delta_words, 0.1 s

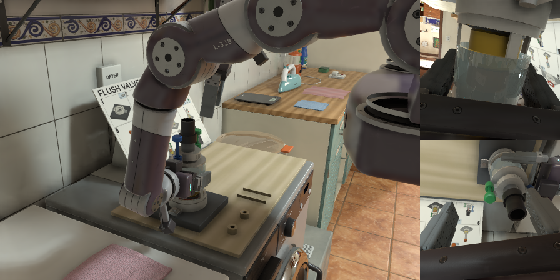R 6 220 819, -17 98 3, -17 0 -99, 94. L -45 383 792, 33 25 91, -94 0 34, 84. Base. Camera 1339, 1 35 94, 100 -2 0

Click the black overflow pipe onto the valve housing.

R right 41 down 5 away 23 cw 4 tipright 1 L right 1 down 3 away 1 tipaway 0 close 9 B500500500
